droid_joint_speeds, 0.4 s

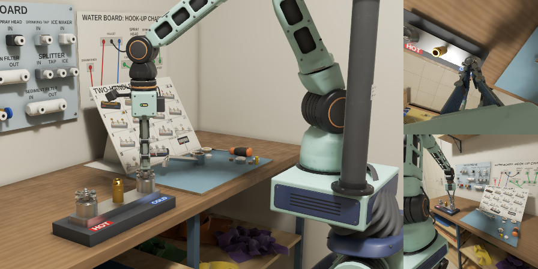R joints -52 22 -25 108 11 53 -19, 417 235 124, 0 -1 -100, 66 -75 0, 8. Torso joints 272. Base. Camera -403 1182 467, 55 -81 -21, -82 -57 1

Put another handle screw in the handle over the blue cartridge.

[-0.36, 0.09, -0.45, 0.00, 0.24, 0.04, 1.84, 1.00, 0.001, 0.000, 0.000, 0.000]
